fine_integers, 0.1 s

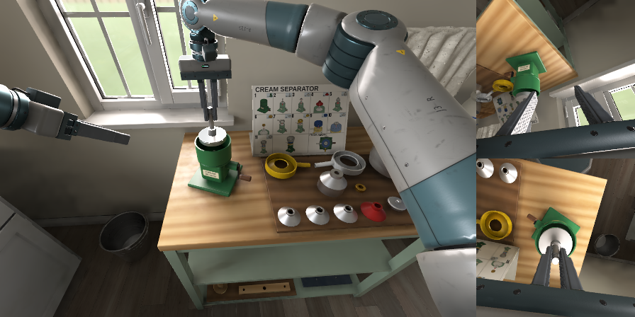R 681 11 277, 0 0 -100, 0 100 0, 15. L 568 255 306, 60 -37 -71, 52 85 0, 80. Base. Camera 140 -8 580, 74 -9 -67, -12 -99 0
68123,1101,27722,21,-31384,-53,1541,56847,25464,30575,6436,22881,-2648,7996,0,0,0

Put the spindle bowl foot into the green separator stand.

68147,1134,26525,20,-31385,-49,0,56834,25444,30590,6437,22880,-2640,7996,7,10,3
